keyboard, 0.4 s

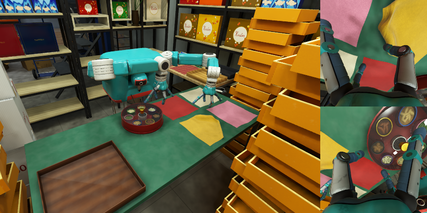R 15 486 870, -1 100 -1, -51 0 86, 59, tips 0 -36 123, 93 0 111, 0 36 123, -91 0 113. L 332 558 975, 1 100 1, 22 0 -97, 60, tips 0 37 123, 96 0 109, 0 -37 123, -96 0 108. Base. Camera 648, 2 52 85, 100 -4 0

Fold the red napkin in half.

R> d18 f7 w12 q15 index -1 0 1 L> a9 w11 q15
